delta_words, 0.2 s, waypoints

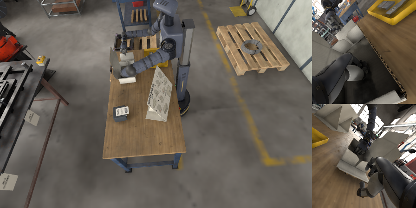R -410 1211 1417, -2 92 -40, -2 -40 -92, 24, tips 17 19 106, 17 74 108, 6 44 75, -10 40 66, -21 39 60. L -366 1288 1147, 0 100 3, 11 2 -99, 0, tips 34 -65 100, 20 -42 63, 5 -40 64, -10 -37 59, -22 -38 54. Base. Camera 1280, -5 85 52, 100 6 0

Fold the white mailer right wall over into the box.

R up 22 near 11 tipnear 5 tipright 1 close 1t499500500i500501500m500499500r500500500l501500500 L right 1 down 15 near 2 tipnear 2t500514513i500500500m500500500r500500500l500501501 B500500500
